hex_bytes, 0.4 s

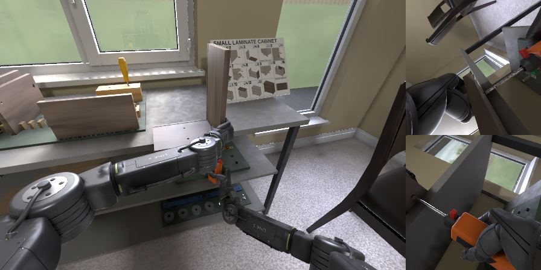R 36 495 518, -78 -36 52, 58 -8 81, 26, tips 10 11 105, 16 55 106, 4 43 100, -11 41 96, -25 49 90. L 50 321 513, -26 19 95, -96 1 -27, 9, tips 7 -26 103, 17 -47 105, 7 -48 104, -10 -48 102, -25 -48 93. Base. Head -16 34. Camera 1086, 0 56 83, 100 0 0

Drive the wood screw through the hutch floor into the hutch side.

81380A807800800800DF480080080080080080080080080080080080080080080080F803803800800800FFF800800800800800800800800800800800800800800800800800800800800
